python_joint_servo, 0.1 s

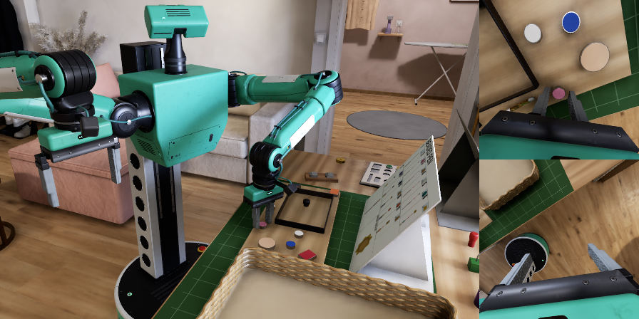R joints 1 112 13 103 115 -98 17, 445 -532 304, 0 0 -100, 0 -100 0, 110. L joints 100 8 -110 99 98 -70 75, 496 -63 29, -1 0 -100, -21 -98 0, 36. Torso joints 538. Base. Camera 1054 -788 624, -61 68 -40, 74 67 1
right.servo_j([0.023, 1.963, 0.225, 1.791, 2.011, -1.710, 0.292])
right.gripper.move(0.110)
left.servo_j([1.751, 0.137, -1.924, 1.728, 1.715, -1.225, 1.316])
left.gripper.move(0.036)
torso.move(0.538)
base.move(0.000, 0.000, 0.000)

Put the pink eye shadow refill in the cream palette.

right.servo_j([0.024, 1.962, 0.225, 1.791, 2.011, -1.710, 0.292])
left.servo_j([1.751, 0.135, -1.928, 1.732, 1.704, -1.220, 1.325])
base.move(0.000, 0.000, -0.001)
